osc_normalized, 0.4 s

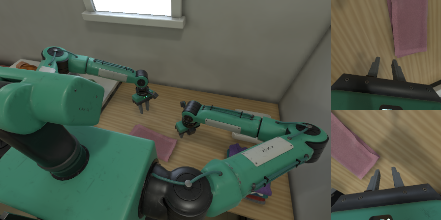R 442 -179 101, 6 13 -99, 68 -73 -6, 31. L 543 80 103, -18 0 -98, -83 53 15, 32. Base. Camera -28 -255 871, 60 22 -77, 28 -96 -5

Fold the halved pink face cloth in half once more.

[-0.209, 0.093, -0.019, 0.029, 0.002, -0.356, 0.44, -0.108, -0.245, -0.009, -0.033, 0.022, -0.363, 0.42, 0.000, 0.000, 0.000]
